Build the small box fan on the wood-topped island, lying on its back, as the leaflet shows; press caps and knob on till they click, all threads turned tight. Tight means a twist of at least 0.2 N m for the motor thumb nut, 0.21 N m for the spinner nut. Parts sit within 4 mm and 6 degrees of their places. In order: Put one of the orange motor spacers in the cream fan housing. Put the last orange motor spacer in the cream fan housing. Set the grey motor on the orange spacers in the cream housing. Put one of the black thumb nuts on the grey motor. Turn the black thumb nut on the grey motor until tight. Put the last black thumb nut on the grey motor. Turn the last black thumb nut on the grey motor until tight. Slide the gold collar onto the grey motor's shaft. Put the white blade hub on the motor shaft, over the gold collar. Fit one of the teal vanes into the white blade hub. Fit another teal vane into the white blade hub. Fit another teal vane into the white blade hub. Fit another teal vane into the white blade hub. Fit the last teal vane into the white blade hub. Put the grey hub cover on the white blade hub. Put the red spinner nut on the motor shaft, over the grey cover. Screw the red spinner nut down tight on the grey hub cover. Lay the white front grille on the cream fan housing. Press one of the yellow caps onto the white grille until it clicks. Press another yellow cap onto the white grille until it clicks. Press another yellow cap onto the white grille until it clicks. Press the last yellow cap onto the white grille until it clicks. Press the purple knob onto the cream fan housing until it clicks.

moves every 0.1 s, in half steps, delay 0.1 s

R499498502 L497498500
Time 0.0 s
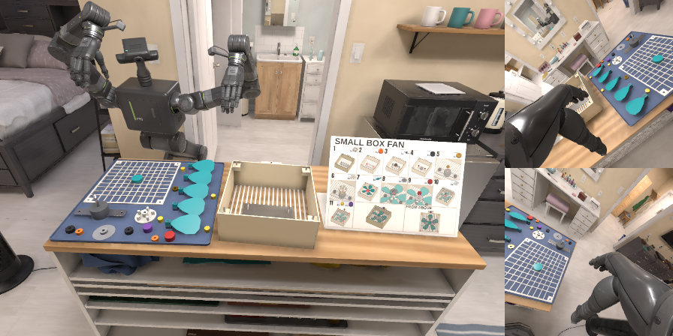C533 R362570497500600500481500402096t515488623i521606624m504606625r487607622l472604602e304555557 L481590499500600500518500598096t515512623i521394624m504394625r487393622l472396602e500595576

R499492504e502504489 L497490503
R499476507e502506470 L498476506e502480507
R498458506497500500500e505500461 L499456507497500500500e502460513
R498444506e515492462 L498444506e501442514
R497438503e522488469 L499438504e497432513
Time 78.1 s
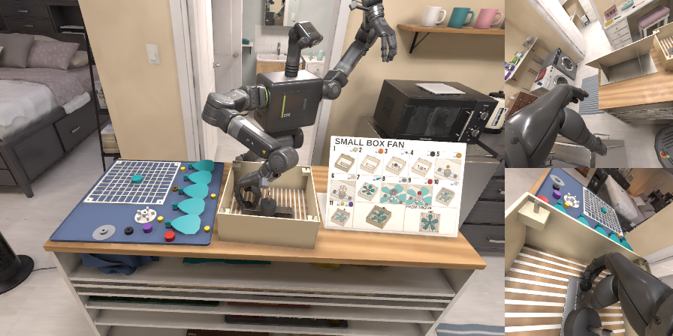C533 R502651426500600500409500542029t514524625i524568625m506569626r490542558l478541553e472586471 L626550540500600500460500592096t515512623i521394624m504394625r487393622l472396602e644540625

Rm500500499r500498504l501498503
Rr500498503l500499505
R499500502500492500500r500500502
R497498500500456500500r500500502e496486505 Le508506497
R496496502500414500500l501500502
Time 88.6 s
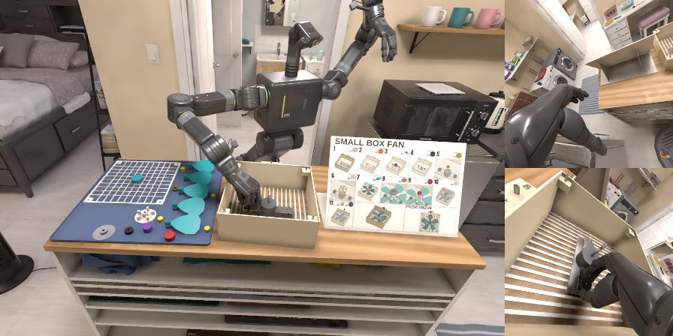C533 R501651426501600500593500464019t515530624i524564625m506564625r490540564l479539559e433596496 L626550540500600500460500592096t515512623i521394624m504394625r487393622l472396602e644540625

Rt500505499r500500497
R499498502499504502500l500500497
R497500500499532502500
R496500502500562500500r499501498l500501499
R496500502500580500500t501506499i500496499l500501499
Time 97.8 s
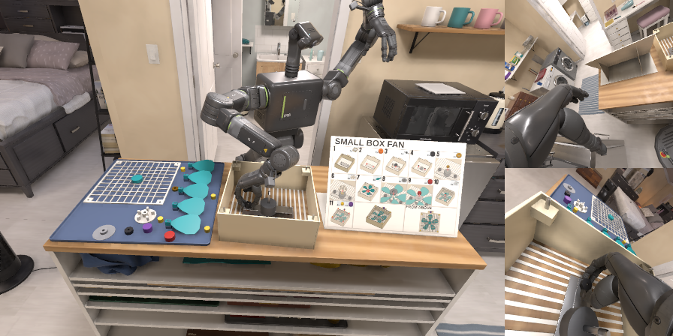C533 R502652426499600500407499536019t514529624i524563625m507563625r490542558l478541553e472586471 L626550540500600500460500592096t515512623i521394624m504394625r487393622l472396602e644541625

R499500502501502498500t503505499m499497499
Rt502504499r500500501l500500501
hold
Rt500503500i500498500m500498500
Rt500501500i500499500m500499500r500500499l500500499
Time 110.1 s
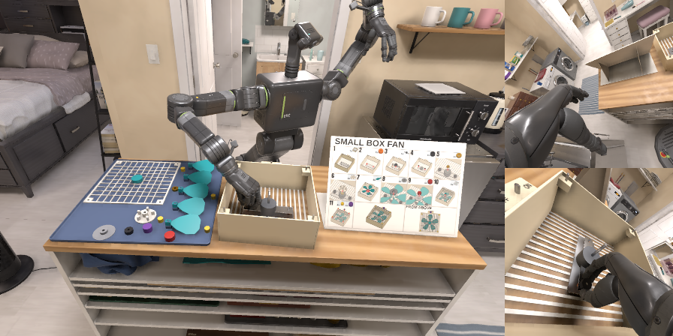C533 R501652426501600500593500464019t515530624i524564626m506564625r490540565l479539559e433596496 L626550540500600500460500592096t515512623i521394624m504394625r487393622l472396602e645541625

R497500500499506502500r500500497l501501497
R497500500499534502500r500500497
R496502502500564500500r500500497l500500498
R496502502500582500500r500500497l500500498
R496502502500584500500
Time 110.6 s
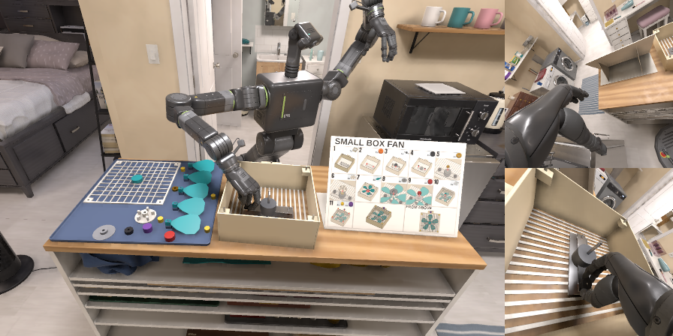C533 R501652427500600500581500441018t514531624i524564626m506564625r490540560l479539555e431596499 L626550540500600500460500592096t515512623i521394624m504394625r487393622l472396602e645541625

R496502502500584500500
R496502502500586500500r499501499l500501499
R497502500499592502500
R497502500499596502500
R497502500499606502500i499495499r500501499l500501499
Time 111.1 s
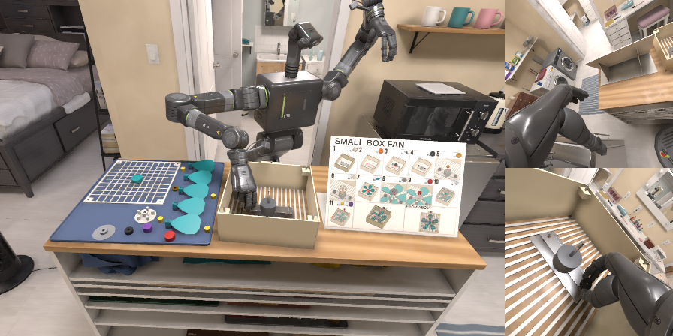C533 R502652427500600500522500402018t514531624i524564626m506564625r490541558l478541553e431596500 L626550540500600500460500592096t515512623i521394624m504394625r487393622l472396602e644541625

R497502500500614500500
R497502500500620500500
R497502500500622500500e601474418
R497502500500622500500
R497502500502620501500
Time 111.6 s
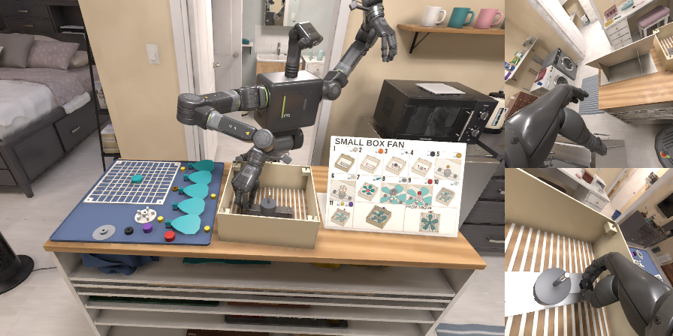C533 R502652427500600499433499426018t515530625i524563626m506563625r490542557l478542552e446591485 L626550540500600500460500592096t515512623i521394624m504394625r487393622l472396602e644541625

R497502500502620501500e604492442
R499502502502622501500e603476452
R500502500500622500500e598468461
R500500494498618499500t509509499i499495499m500498500r500501500e590476470
R501498493498582499500
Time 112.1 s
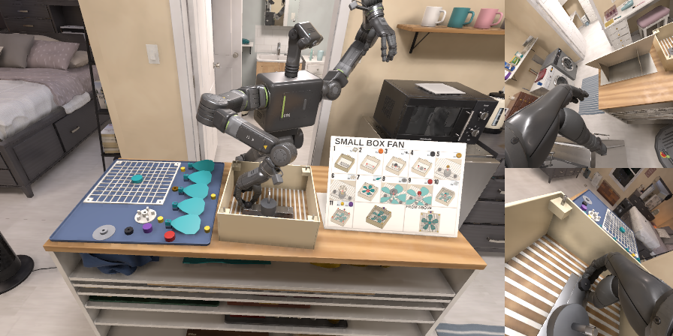C533 R501652428498600501401498516014t503533623i524562625m506561625r490542557l478542552e467587473 L626550541500600500460500592096t515512623i521394624m504394625r487393622l472396602e644541625

R499498492498540499500e537494488
Rt510505500i499495499m500497499
hold
hold
R497500500500500500500i500493498
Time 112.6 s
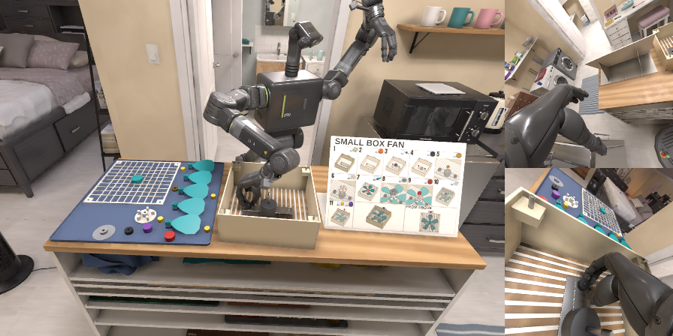C533 R502652427498600501409498542009t506536623i524563626m506558624r490543557l478542552e474585471 L626550541500600500460500592096t515512623i521394624m504394625r487393622l472396602e644540625

hold
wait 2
Rt508506499m500499500
R495502496498500496500t508504499i498495498m500501500r500500501l501499501
R495502493497500495500t508498501i499500499m501506501r500500503l501498503
Rt508491501i500505499m501510501r500498506l501497504
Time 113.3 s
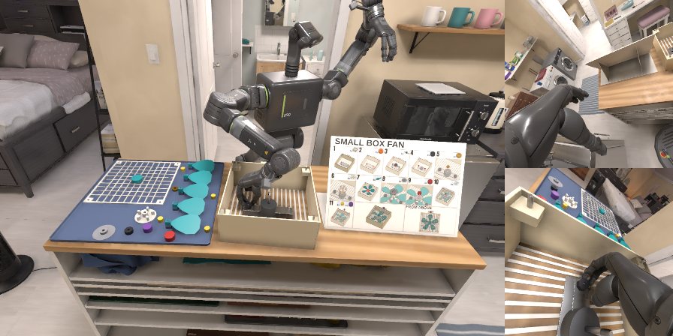C533 R502652427498600501409498542010t507535623i524562626m506558624r490542558l479541553e473585471 L626550540500600500460500592096t515512623i521394624m504394625r487393622l472396602e645540625

R495500493t508490501i500506500m500510501r500499503l500499505
R497492495t508491501i500506500r500500502l500500504
R497482497t507494500r500500502
R499472502t502498500i500501500l500500502
R497470503t499500500r500500502
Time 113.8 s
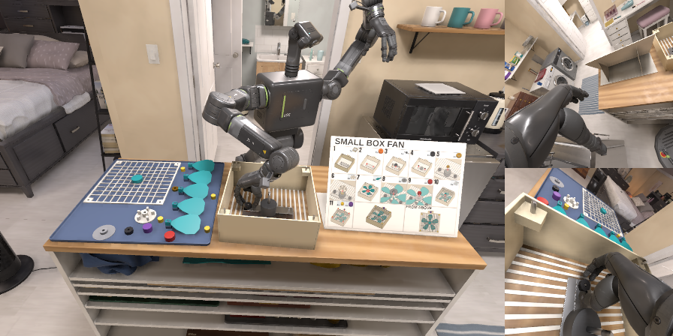C533 R502650426499600500409499542030t516524624i524569625m506569625r490541563l479539558e473585471 L626550540500600500460500592096t515512623i521394624m504394625r487393622l472396602e645540625

R497480503t498502500r500500502
R499490502
Rr500499501
hold
hold
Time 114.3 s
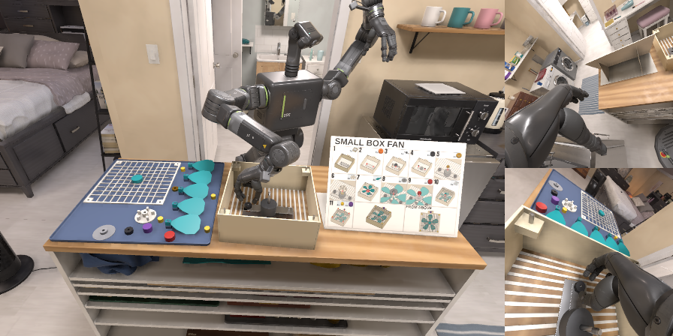C533 R502646426499600500409500542030t515525624i524569625m506569625r490541566l478539560e472583472 L626550540500600500460500592096t515512623i521394624m504394625r487393622l472396602e645540625

hold
hold
R497498503
hold
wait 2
R499488502500490500500t500499500i500501500m500501500e513484501
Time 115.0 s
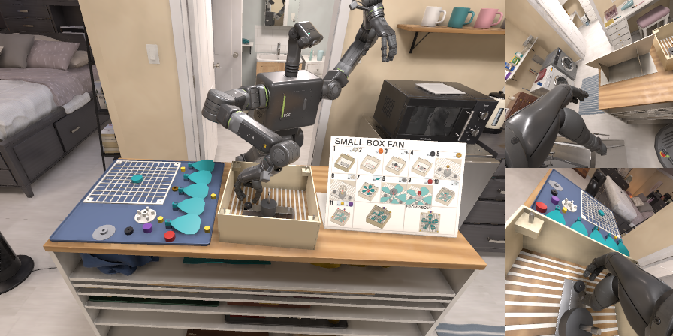C533 R502646426499600500409500542030t515525624i524569625m506569625r490540566l478539560e472583472 L626550540500600500460500592096t515512623i521394624m504394625r487393622l472396602e645540625

R499474502500476500500e509470505
R497466503500460500500e503462508
R495472503500448500500e491472511
R496480502500436500500e480478514
R497488500501428498500e473484516
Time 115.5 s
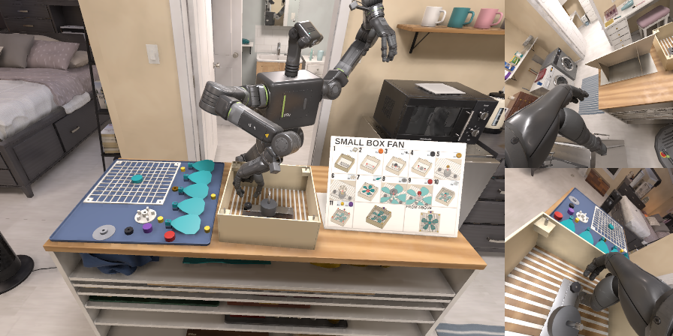C533 R502640427499600500401499515031t515524624i524570625m506570625r490540566l478539560e470577474 L626550540500600500460500592096t515512623i521394624m504394625r487393622l472396602e645540625

R496494502501424498500e467492516
R496498502500422500500
R496498502500424500500
R496500502500424500500
R496500502498424499500
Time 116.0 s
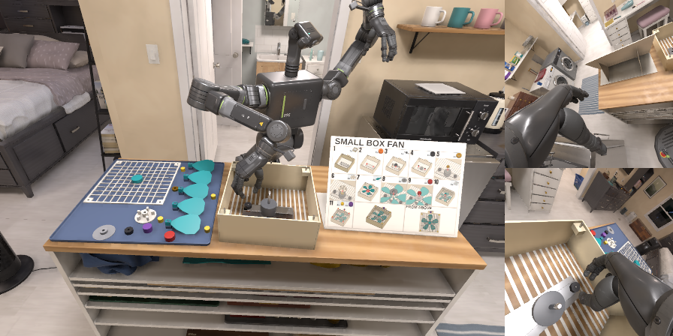C533 R502639426499600500415500447031t515524624i524570625m506570625r490540566l478539560e456576481 L626550540500600500460500592096t515512623i521394624m504394625r487393622l472396602e645540625

R497500500498424499500
R497500500500424500500
R496500502500424500500
R496500502500424500500
R496500502500424497500
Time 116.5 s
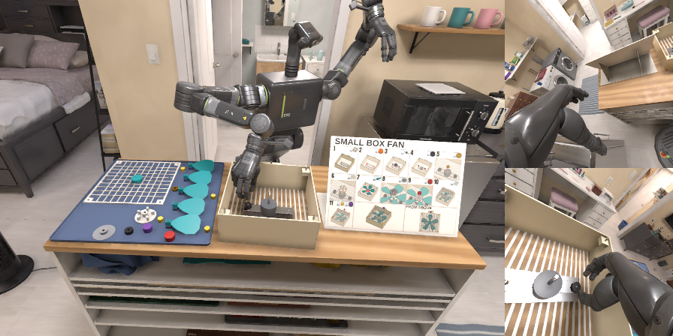C533 R502639426499600500458500409031t515524624i524570625m506570625r490540566l478539560e444581488 L626550540500600500460500592096t515512623i521394624m504394625r487393622l472396602e645540625

R496500502501424498500
R496500502500422500500
R496500502498422499500
R496502502498424499500
R496500502501424498500e485510517
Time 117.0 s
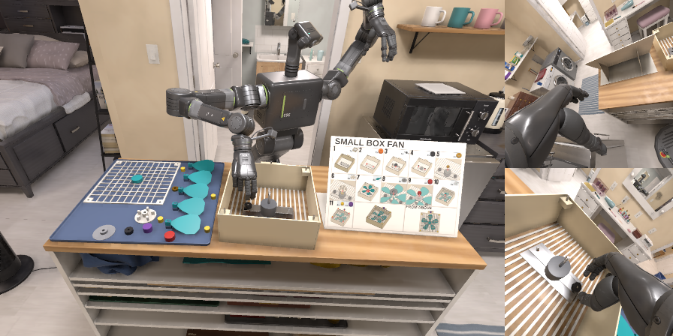C533 R502639427500600500520500402031t515524624i524570625m506570625r490540566l478539560e433590498 L626550540500600500460500592096t515512623i521394624m504394625r487393622l472396602e645540625

R497500500500424500500
R497500500500422500500
R496504502500422500500
R494506500498426499500
R497508500498432499500
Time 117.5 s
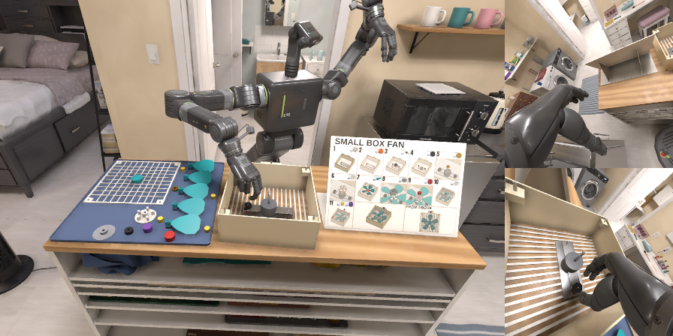C533 R502640427499600500574501433031t515524624i524570625m506570625r490540566l478539560e430592501 L626550540500600500460500592096t515512623i521394624m504394625r487393622l472396602e645540625

R497514500500440500500e525488471
R499520502500450500500e525488471
R496520502500464500500
R496518502501476498500
R496512502501486498500
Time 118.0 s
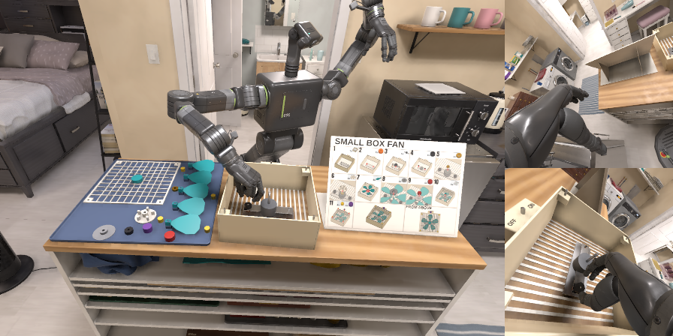C533 R502643426499600500595501469031t515524624i524570625m506570625r490540566l478539560e434592496 L626550540500600500460500592096t515512623i521394624m504394625r487393622l472396602e645541625

hold
hold
hold
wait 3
R498508499
R497516497
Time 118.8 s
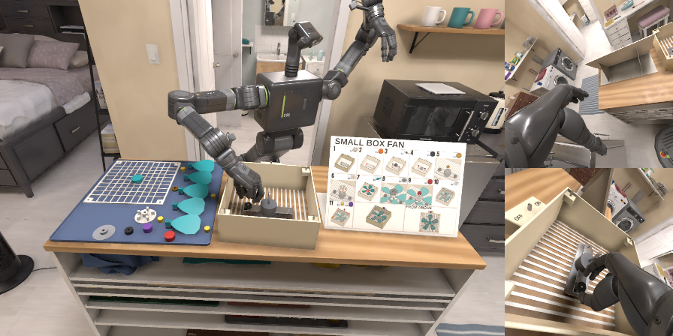C533 R502645426500600500596500473031t515524624i524570625m506570625r490540566l478539560e435592495 L626550540500600500460500592096t515512623i521394624m504394625r487393622l472396602e645541625

R497526497
R495528496
R496526499
R497520500
R497512503
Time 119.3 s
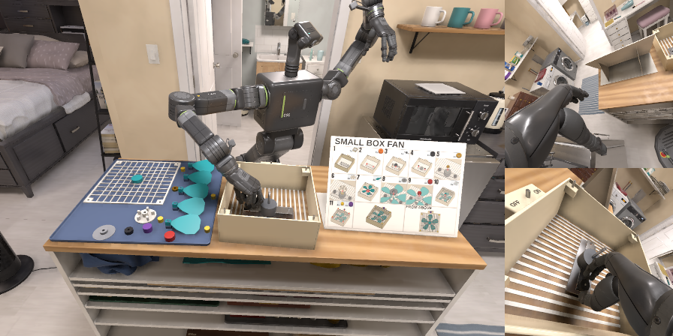C533 R502651426500600500596500473031t515524624i524570625m506570625r490540566l478539560e435593494 L626550540500600500460500592096t515512623i521394624m504394625r487393622l472396602e645541625

hold
R497500500
R497500500
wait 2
Rt500502500i500497500m500497500
Rt500504500i500495500m500495500
Rt500504500i500495500m500495500
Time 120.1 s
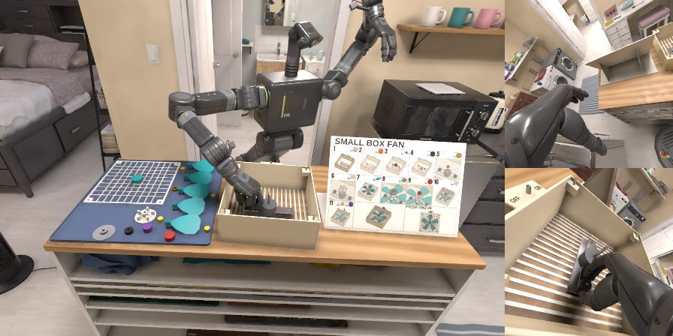C533 R502651426500600500596500473029t515525624i524569625m506569625r490540566l478539560e435593494 L626550540500600500460500592096t515512623i521394624m504394625r487393622l472396602e645541625

Rt500504500i500495500m500495500
Rt500503500i500495500m500495500
Rt500503500i500495500m500499500
Rt500499500i499499500m500498499
Rt500504499i499498499m500496498r500500499l501500499
Rt500506499r500500497l501500497
Rt500505499m500497499
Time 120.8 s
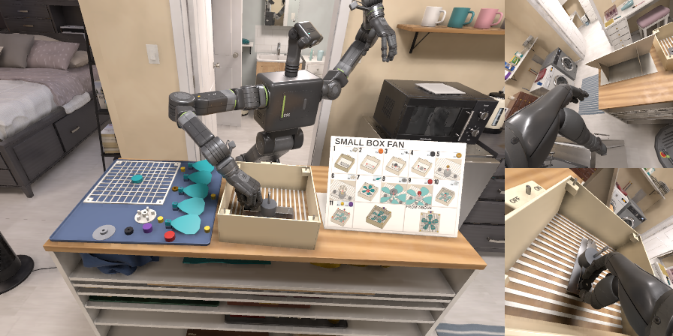C533 R502651426500600500596500473020t515528624i524563626m506564626r490540566l479539559e435593494 L626550540500600500460500592096t515512623i521394624m504394625r487393622l472396602e645541625

R497500500500506500500t500504499r500500497l500500497
R496500502499532502500r500500497
R496500502499562502500l500501498
R496502502500580500500r500501498e482496524
R496502502498584499500i499497499m500496498l500501499
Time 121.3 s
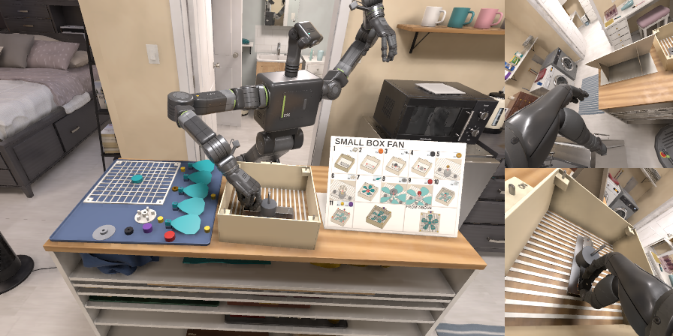C533 R502651426499600500590501456019t515529624i524563625m506564626r490540561l479539555e433594497 L626550540500600500460500592096t515512623i521394624m504394625r487393622l472396602e645541625

R497502503498582499500t501505499m500495498r499501499l500501499e493504505
R497502503500584500500i499496499r499501498l500501498
R496500502500588500500
R496500502500592500500r500501498
R497502503500602500500
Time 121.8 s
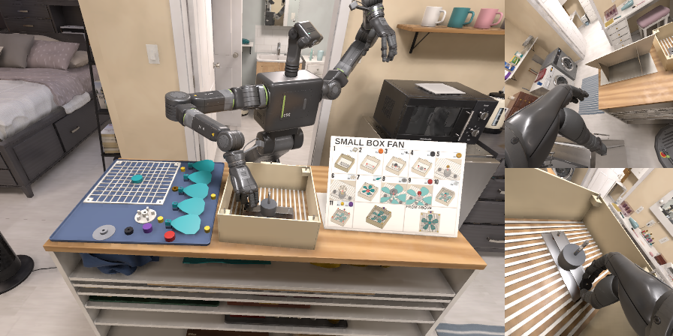C533 R502651426500600500540500408019t515530624i524563625m506564625r490542559l478541553e431594500 L626550540500600500460500592096t515512623i521394624m504394625r487393622l472396602e645540625

R497502503500612500500
R499500502499620502500
R499500502499624502500
R499502502502626501500
R497502503500626500500e607486429
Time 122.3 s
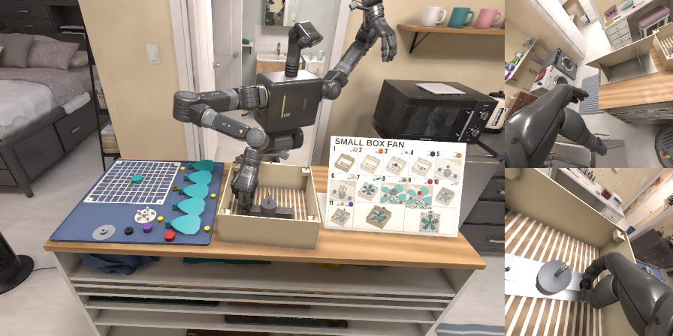C533 R502651426500600499442500418019t515529624i524563625m506564625r490542558l478541552e448589483 L626550540500600500460500592096t515512623i521394624m504394625r487393622l472396602e645540625

R497500503500624500500
R499500504502624501500e606490446
R500502503502622501500e602484457
R499500502500622500500e594482466
R499500502500600500500e575490475
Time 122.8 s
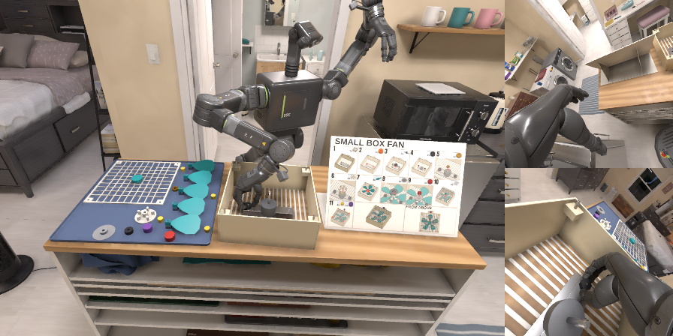C533 R502652426500600500400500508019t516530624i524563625m506564625r490542558l478541552e469586472 L626550540500600500460500592096t515512623i521394624m504394625r487393622l472396602e645540625

R499500502500554500500
hold
hold
Rt499505499m500496499
Rt499504499i500497499m500497499
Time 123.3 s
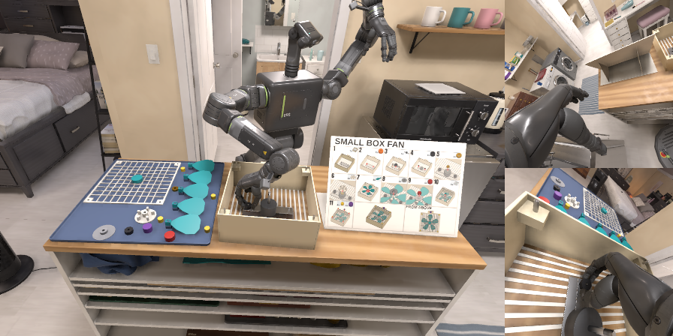C533 R502652426499600500409499542019t516529624i524563625m506564625r490542558l478541552e473586471 L626550540500600500460500592096t515512623i521394624m504394625r487393622l472396602e645540625

Rt500501500i500499500m500499500
Rt500499500i500501500m500501500
Rt500498500
Rt500498500i499502500m500502500
Rt500497500i499502500m500502500
Rt500497500i500503500m500503500
Rt500498500
hold
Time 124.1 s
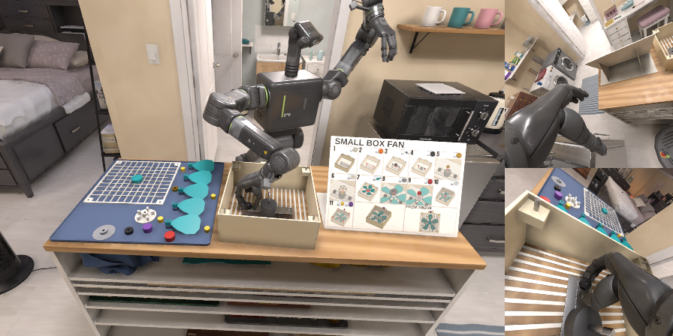C533 R502652426499600500409499541026t516526624i524567626m506567626r490542558l478541552e473586471 L626550540500600500460500592096t515512623i521394624m504394625r487393622l472396602e645540625

hold
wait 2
R496498502500494500500
R496496502500456500500
R496494502500414500500i500501500r500499502l500499501
R496496502500388500500r500498503l500499504e455476521
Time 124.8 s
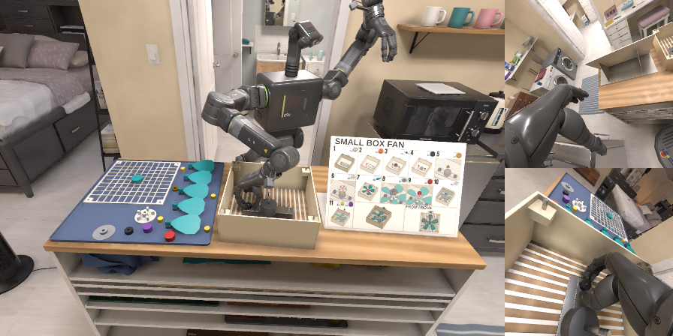C533 R502651426499600500403499525028t516525624i524568626m506569626r490542558l478541553e472585471 L626550540500600500460500592096t515512623i521394624m504394625r487393622l472396602e645540625

R496498502500382500500r500497504
R497500503501382498500t499500500r500498503l500500503
R497500503501382498500r500500502
R496500502500382500500r500500502l500500502
R496500502500380500500r500500502
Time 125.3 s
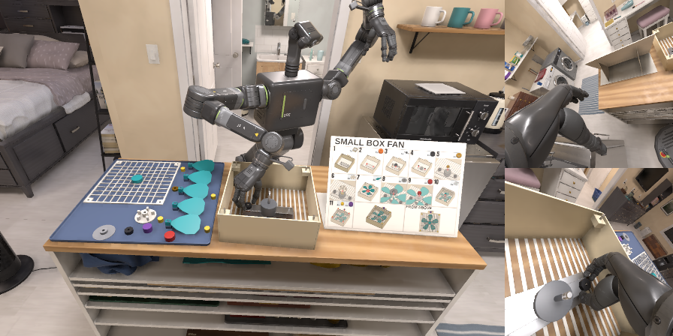C533 R502651426500600500426500433029t515525624i524569626m506569626r490539563l478540557e455583480 L626550540500600500460500592096t515512623i521394624m504394625r487393622l472396602e645540625

R496500502498382499500r500500502l501500501
R496500502500382497500l501500501
R497502500500388497500r500501501
R496504499500396497500r500501501l500499501
R496504499498422499500
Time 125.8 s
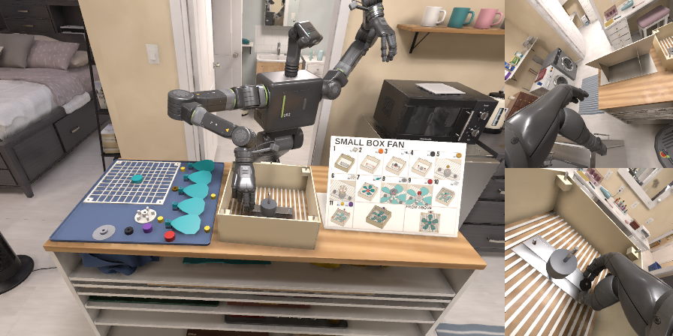C533 R502651426499600500522501402029t515525624i524569626m506569626r490540565l479540559e432593498 L626550540500600500460500592096t515512623i521394624m504394625r487393622l472396602e645540625

R494500498498460499500r500500501
hold
R497500500
hold
Rt500503500i500495499m500496499
Rt500505500i500494499m500494499
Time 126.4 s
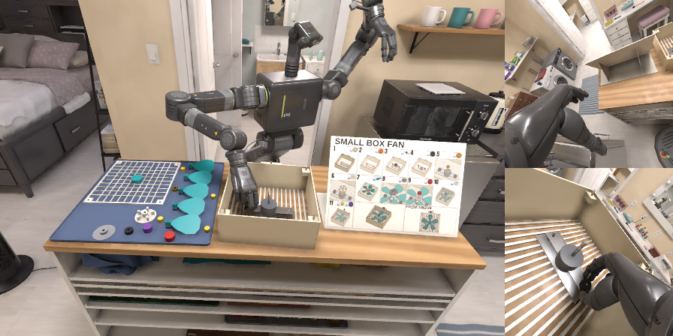C533 R502651426499600500539500408029t515525624i524569626m506569626r490540566l478539560e431594500 L626550540500600500460500592096t515512623i521394624m504394625r487393622l472396602e645540625

Ri500494500
R496500502t500504500i500496500m500495500
Rt500499500i500496500m500501500
Rt500503499i499499499m500499499
Rt501507498i499497499m500497498r500501498l501500498
Rt501506499i499498499r500500497
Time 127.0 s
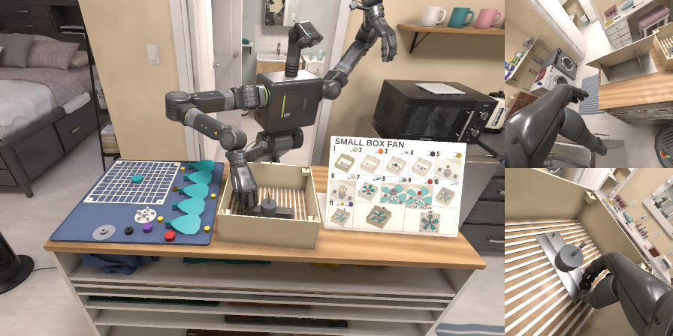C533 R502651426500600500539500408020t515529624i524563625m507564625r490540566l478539559e431594500 L626550540500600500460500592096t515512623i521394624m504394625r487393622l472396602e645540625

Rt500504499m500497499r500500497l501500497
Rr500500497
R496500502500508500500r500500497l500500498
R496502502500540500500r500501498l500501498
R496502502500574500500e531494461
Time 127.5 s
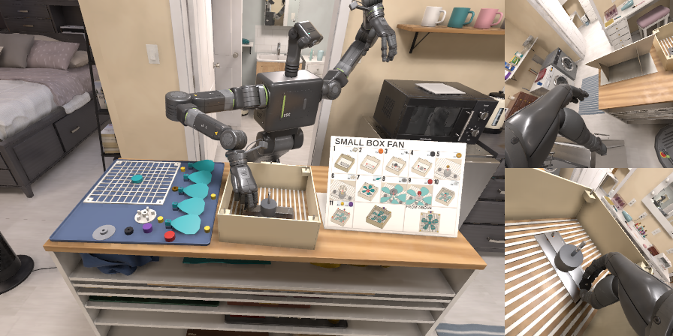C533 R502651426500600500530500405019t515529624i524563625m507564625r490540561l479540555e431594499 L626550540500600500460500592096t515512623i521394624m504394625r487393622l472396602e645540625

R497502503500600500500t500504499r500501499l500501499
R497502500500612500500t500505499i499497499m499496499r500501498
R497500500500620500500i499496499l500500499
R497502500500620500500l500500498
R497502503502620501500t500506499r499501498e607472426
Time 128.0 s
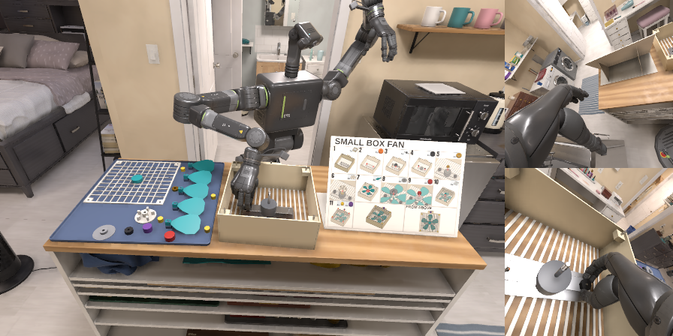C533 R502651426500600500451500413019t515529624i524563625m506564625r490541559l478540554e441591488 L626550540500600500460500592096t515512623i521394624m504394625r487393622l472396602e644541625

R497502503502620501500l500501499
R497500503502620501500e603486444
R497502503502620501500e596492454
R499502502502620501500e595484461
R499502502502620501500e591484469
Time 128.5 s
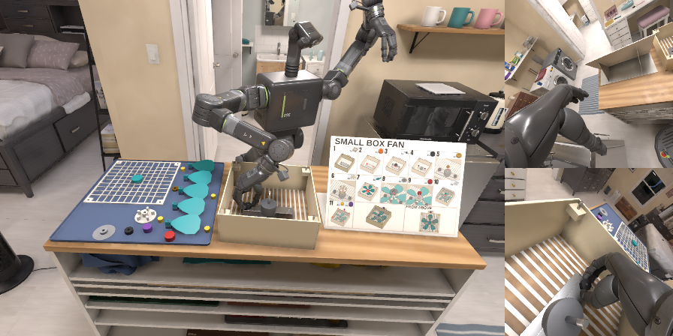C533 R502652426500600501400500494019t515529624i524563625m506564625r490542557l478541552e463588475 L626550540500600500460500592096t515512623i521394624m504394625r487393622l472396602e645540625

R499500502500588500500
R499500502500546500500
hold
hold
hold
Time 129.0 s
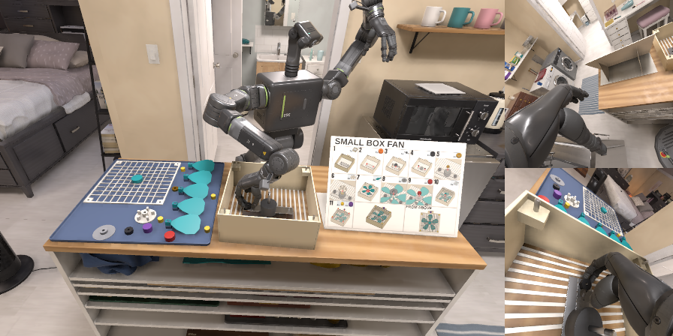C533 R502652426500600501409499542019t515530624i524563625m506564625r490542557l478541552e473586471 L626550540500600500460500592096t515512623i521394624m504394625r487393622l472396602e645540625

Rt500504499i500498499m500498499
Rt500501500i500499500m500499500
Rt500499500i500501500m500501500
Rt500498500i500501500m500501500
Rt500498500i499502500m500502500
Rt500497500i499502500m500503500
Rt500496500i499503500m500503500
Rt500496500
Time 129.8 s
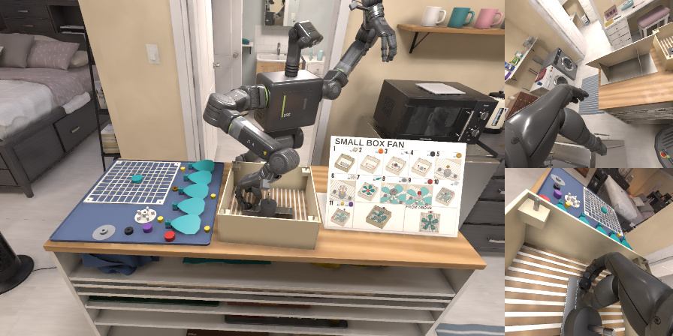C533 R502652426500600501409500542025t515527624i523567625m506567625r490542557l478541552e473586471 L626550540500600500460500592096t515512623i521394624m504394625r487393622l472396602e645540625

Ri500501500
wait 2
R496500502t499499500
R496500502498488499500
R494496500498448499500e492480506
R496496499500408500500
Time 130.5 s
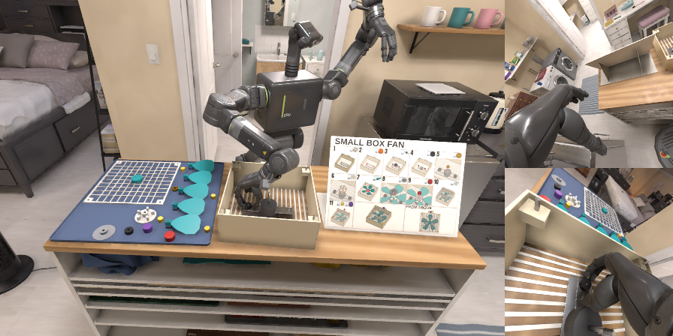C533 R502652426500600501408500540030t514524624i523568625m506569625r490542557l478541552e473586471 L626550540500600500460500592096t515512623i521394624m504394625r487393622l472396602e645540625

R496496502500386500500t500501500r500499501l500499501
R497498503500380500500t501501500i500501500r500500503l501498503e441484528
R497498503498382499500r500500504l500499502
R497500503498382499500r500500504l500500502e418512542
R496502502500382500500r500500503l500500502
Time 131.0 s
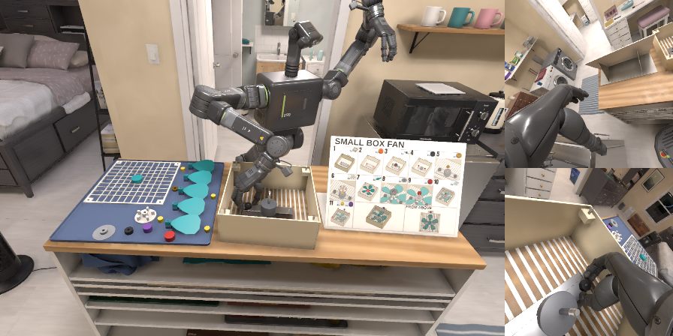C533 R502651425500600500416500446030t515524624i523569625m506569625r490542561l478540555e454582480 L626550540500600500460500592096t515512623i521394624m504394625r487393622l472396602e645540625

R496500502500380500500
R496498502498380499500r500500502l501500502
R496500502500382497500
R494502500500390497500l500500502
R496504499498400499500r500499501
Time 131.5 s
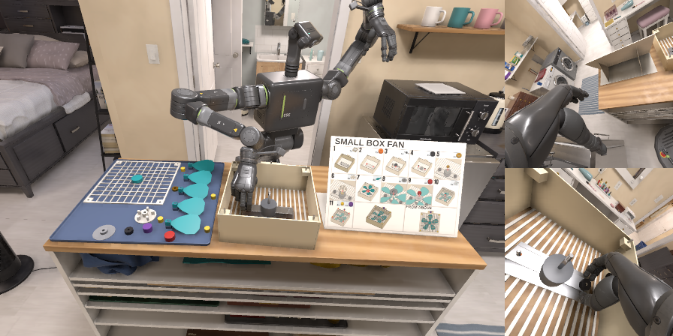C533 R502651426499600501490501401030t515524624i523569625m506569625r490542564l478540557e437590493 L626550540500600500460500592096t515512623i521394624m504394625r487393622l472396602e645540625

R496502499497430497500l500500501
Rr500499501
R496500499500492497500
Rl501499501
hold
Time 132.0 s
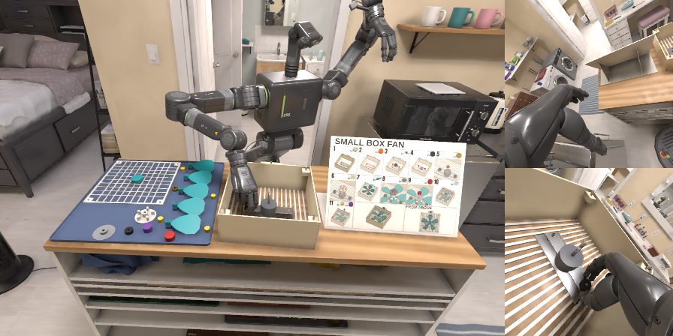C533 R502651425500600499538499408029t515524624i523569625m506569625r490541566l478540559e431594500 L626550540500600500460500592096t515512623i521394624m504394625r487393622l472396602e645540625

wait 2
Rt500501500i500498500m500498500
Rt500505500i500495500m500495500
R496500502
Rt500504500i500495500m500495500
Rt500499500i500495500m500495500
